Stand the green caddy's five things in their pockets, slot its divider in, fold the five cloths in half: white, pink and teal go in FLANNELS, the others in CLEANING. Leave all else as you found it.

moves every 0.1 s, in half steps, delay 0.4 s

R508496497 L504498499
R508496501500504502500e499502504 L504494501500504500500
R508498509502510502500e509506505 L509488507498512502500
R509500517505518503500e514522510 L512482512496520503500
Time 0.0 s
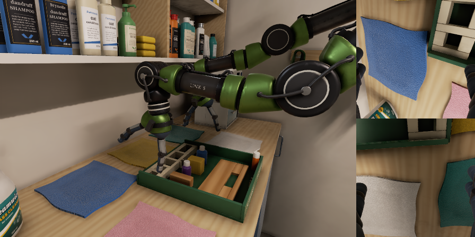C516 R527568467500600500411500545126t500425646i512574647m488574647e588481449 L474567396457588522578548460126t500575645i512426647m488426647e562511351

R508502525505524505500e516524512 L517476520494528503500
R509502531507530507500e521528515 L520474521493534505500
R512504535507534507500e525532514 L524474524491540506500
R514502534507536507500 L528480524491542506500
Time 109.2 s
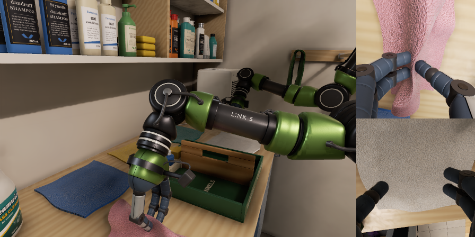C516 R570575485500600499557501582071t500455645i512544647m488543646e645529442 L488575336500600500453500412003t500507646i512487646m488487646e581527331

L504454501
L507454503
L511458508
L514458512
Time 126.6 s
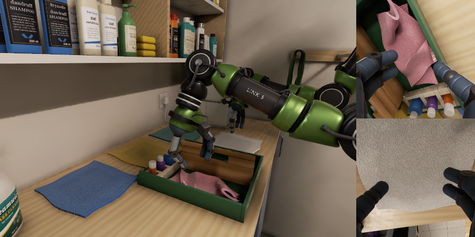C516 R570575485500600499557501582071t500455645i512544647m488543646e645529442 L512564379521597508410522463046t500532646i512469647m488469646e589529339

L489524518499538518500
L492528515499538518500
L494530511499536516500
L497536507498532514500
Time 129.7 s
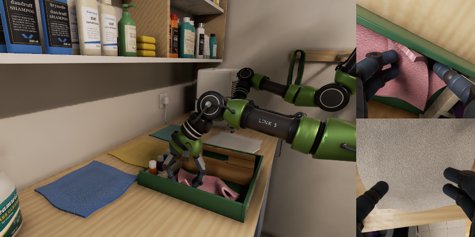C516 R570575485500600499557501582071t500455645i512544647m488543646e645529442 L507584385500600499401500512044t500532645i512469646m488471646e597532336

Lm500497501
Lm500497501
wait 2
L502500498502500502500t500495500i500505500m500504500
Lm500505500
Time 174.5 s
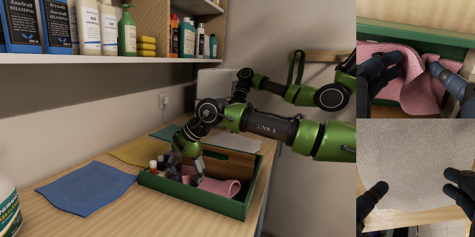C516 R570575485500600499557501582071t500455645i512544647m488543646e645529442 L508587390500600500410500543027t500522645i512478646m488476647e597532336

Lt500503502i500499501m500499501
hold
Li500499501
hold
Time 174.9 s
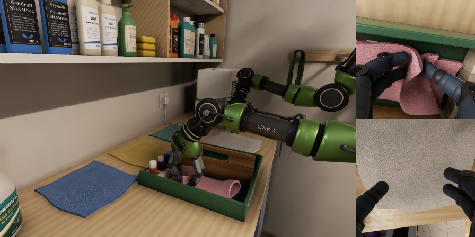C516 R570575485500600499557501582071t500455645i512544647m488543646e645529442 L508587390500600500410500543017t500516643i512483645m488481645e597532336

Lt500501501m500499501
hold
Lt500499500i500501500m500501500
Lt500493498i500505499m500505499
Lt500489496i500509498m500509498
Lt500489495i500509497m500509497
Lt500492497i500508498m500508498
Lt500494498
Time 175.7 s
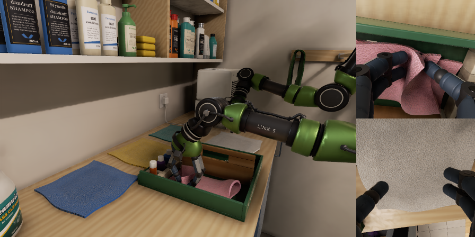C516 R570575485500600499557501582071t500455645i512544647m488543646e645529442 L508587390500600500410500543019t500518645i512482646m488481646e597532336

hold
Li500505498m500505498
Lt500493498i500506498m500506498
hold
hold
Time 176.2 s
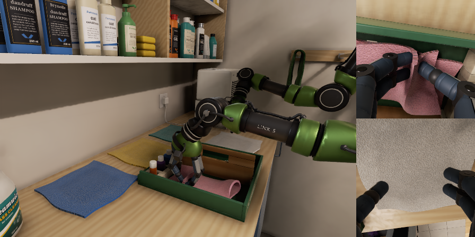C516 R570575485500600499557501582071t500455645i512544647m488543646e645529442 L508587390500600500410500543004t500510643i512489645m488488645e597532336

Lt500493497i500507498
Lm500507498
L502496498
L502492500
L502486500t500492497
L500482500
L498480500
L496478503
L494478503
L495478505
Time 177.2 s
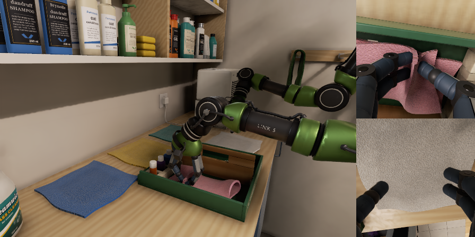C516 R570575485500600499557501582071t500455645i512544647m488543646e645529442 L508586390500600500410500543004t500510643i512489645m488488645e597532336

L493482505
L493484505
L492488503
L492490503
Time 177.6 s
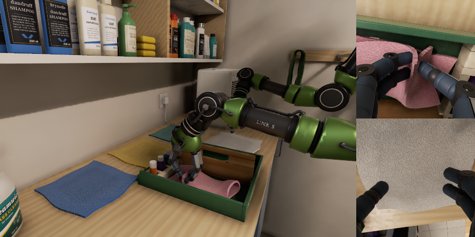C516 R570575485500600499557501582071t500455645i512544647m488543646e645529442 L507582390500600500410500543004t500510643i512489645m488488645e596531337

hold
hold
hold
hold
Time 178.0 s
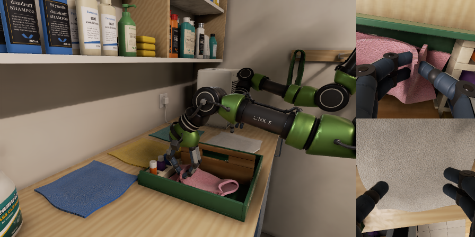C516 R570575485500600499557501582071t500455645i512544647m488543646e645529442 L505580391500600500410500543004t500510643i512489645m488488645e594531338

hold
hold
hold
hold
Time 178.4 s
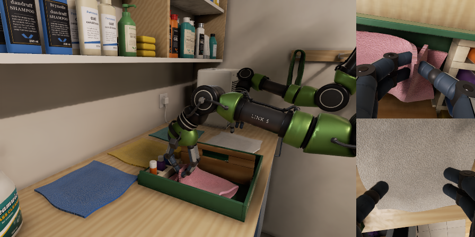C516 R570575485500600499557501582071t500455645i512544647m488543646e645529442 L505580392500600500410500543004t500510643i512489645m488488645e594530338

L500498500500500502500
L500498500503498506500
L500500500506498511500
L500500502509498517500
L498502502509500521500
L498502502512500522500i500507497
L498502502512500524500
L500504502512498524500
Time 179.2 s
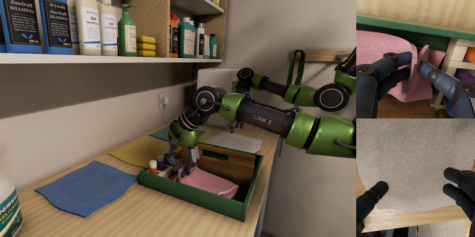C516 R570575485500600499557501582071t500455645i512544647m488543646e645529442 L504580392495600503409494542004t500510643i512489645m488488645e596531337

L499506504512498524500i500507498m500507498
L499506504512498524500
L501508504512498522500t500491496
L501510504511498518500
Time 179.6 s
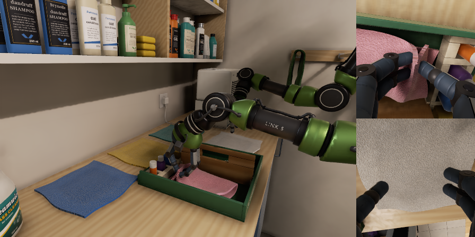C516 R570575485500600499557501582071t500455645i512544647m488543646e645529442 L504580393481598509411479541004t500510644i512490645m488488645e602533333

L501512504t500490496
L499512504503500506500m500507498
L498512502i500507498
L500512502500500500500
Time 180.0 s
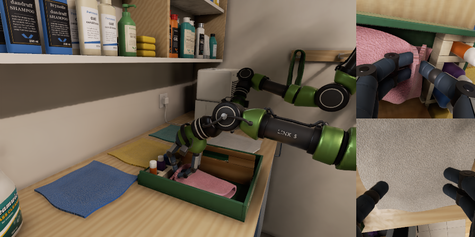C516 R570575485500600499557501582071t500455645i512544647m488543646e645529442 L503582394468593516414464537004t500511644i512490645m488489645e607534330

L500514502497500494500
L502510502494500489500t500489495
L502508502491500483500
L504506499491500479500m500508497
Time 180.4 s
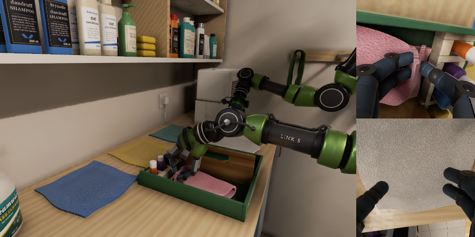C516 R570575485500600499557501582071t500455645i512544647m488543646e645529442 L503584395467593517415463537004t500511644i512491645m488489645e607534330

L504506497491500479500
L504502497493500483500i500506498
L504500497494500489500
L504498497497500492500i500507497
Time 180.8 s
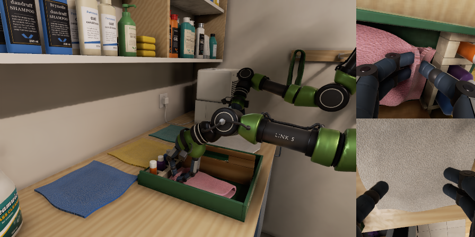C516 R570575485500600499557501582071t500455645i512544647m488543646e645529442 L503586395476596512412473539004t500511644i512491645m488488646e604533332

hold
hold
hold
hold
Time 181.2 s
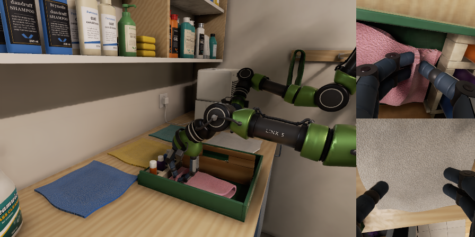C516 R570575485500600499557501582071t500455645i512544647m488543646e645529442 L503586395482598509410480540004t500511644i512491646m488489646e601533334

Lm500508497
L504498497t500496498i500501499m500503499
Lt500507500i500491500m500493500
L506498497t500515501i500484501m500486501
L506498497t500517501i500484501m500485500
Lt500511501m500490501
L506498497i500496500
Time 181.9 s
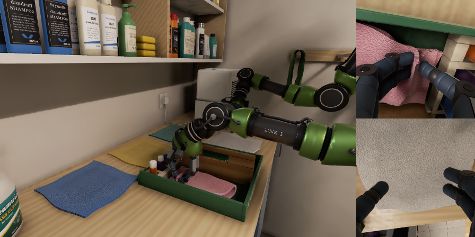C516 R570575485500600499557501582071t500455645i512544647m488543646e645529442 L504586395483598509410481540006t500512644i512489645m488487646e601533334

hold
L506498497
hold
L504498497
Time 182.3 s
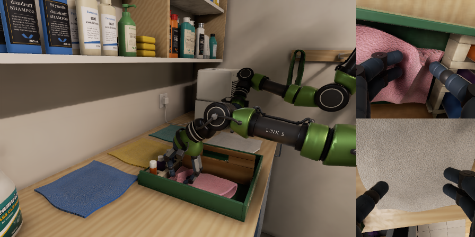C516 R570575485500600499557501582071t500455645i512544647m488543646e645529442 L504586394483598509410481540035t500527645i512475646m488475647e601533334

hold
hold
L504478497t500507500i500492500m500490500
L505458495m500489499
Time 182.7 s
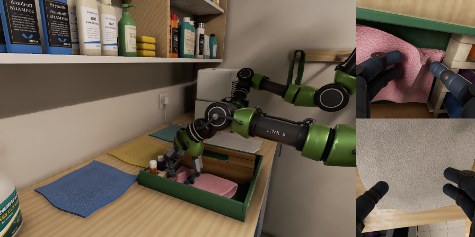C516 R570575485500600499557501582071t500455645i512544647m488543646e645529442 L505586394483598509410481540035t500527645i512475646m488474647e602533334

L509434491500496500500
L511424482500490498500m500498500
L513418466499478492500m500501500
L514422451498470488500
L514432437498466486500m500502500
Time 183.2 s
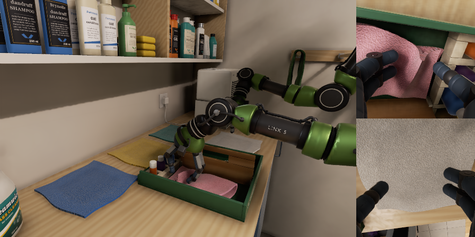C516 R570575485500600499557501582071t500455645i512544647m488543646e645529442 L505581394483598509410481539049t500533645i512468646m488465646e602533333

L513446431498468488500
L512462435498474490500
L510476446499480492500
L507488467
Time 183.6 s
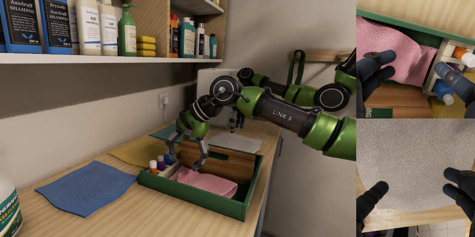C516 R570575485500600499557501582071t500455645i512544647m488543646e645529442 L508567385488599506404487523050t500534645i512467646m488466646e602533333

L505494481
hold
L502498498
hold
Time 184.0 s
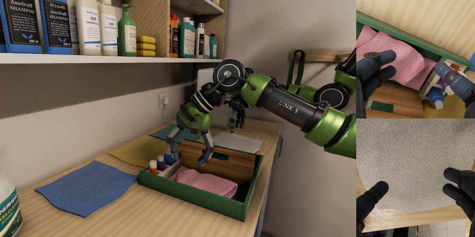C516 R570575485500600499557501582071t500455645i512544647m488543646e645529442 L509563377492600504401491513050t500534645i512467646m488467646e603533331

L502498500500498500500
hold
hold
hold
L509504505501504506500
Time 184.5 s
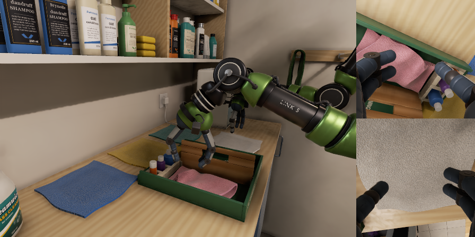C516 R570575485500600499557501582071t500455645i512544647m488543646e645529442 L509562377492600504401491512050t500534645i512467646m488467646e603533331

L516512510504510512500
L527522514505514519500
L531528515508518525500
L535538517509522531500
L533544515511524533500
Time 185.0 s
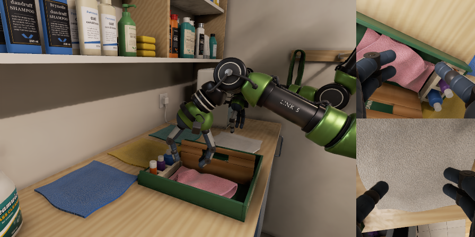C516 R570575485500600499557501582071t500455645i512544647m488543646e645529442 L510563377491599504401490513050t500534645i512467646m488467646e605534330

L528550512512524535500
L524554508511522533500
L519556505508516523500
L515554504
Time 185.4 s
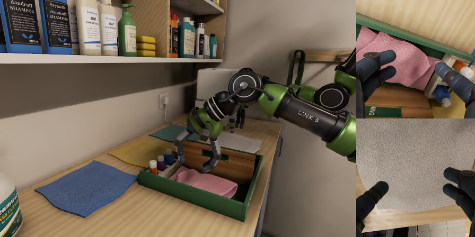C516 R570575485500600499557501582071t500455645i512544647m488543646e645529442 L514568380477597510406475523050t500534645i512467646m488467646e617535324

L508546501
L504536499
L502520500
hold
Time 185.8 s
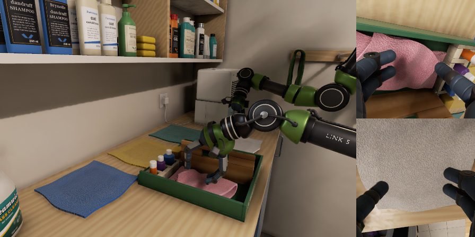C516 R570575485500600499557501582071t500455645i512544647m488543646e644529442 L517577382463591519414459531050t500534645i512467646m488467646e625535318

hold
L502500498
hold
hold
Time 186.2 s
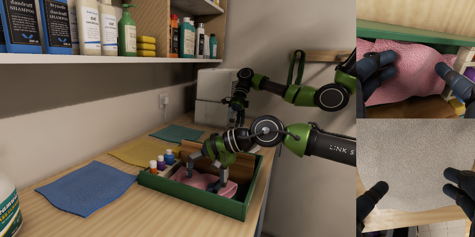C516 R570575485500600499557501582071t500455645i512544647m488543646e644529442 L518583382462591519415458532050t500534645i512467646m488467646e626535318

hold
L502502498
L502504498
L502506498
L502506500
L502504500
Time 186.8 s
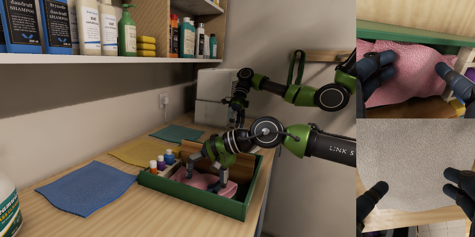C516 R570575485500600499557501582071t500455645i512544647m488543646e644529442 L518583382462591519415458532050t500534645i512467646m488467646e626535318

L502502500
hold
hold
L506500497
